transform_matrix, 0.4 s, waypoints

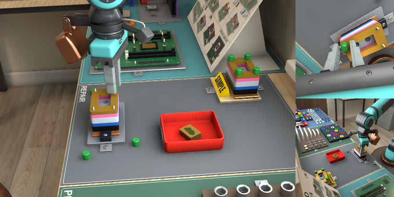R 517 307 81, 0 0 -100, 13 -99 0, 22. Camera 851 -328 506, -31 78 -55, 94 35 -3
matrix: 0.992 0.127 -0.001 0.517 0.127 -0.992 -0.003 0.307 -0.001 0.003 -1.000 0.081; gripper: 0.022

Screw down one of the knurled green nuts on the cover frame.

matrix: 0.986 -0.168 -0.003 0.517 -0.168 -0.986 -0.004 0.307 -0.003 0.005 -1.000 0.082; gripper: 0.000
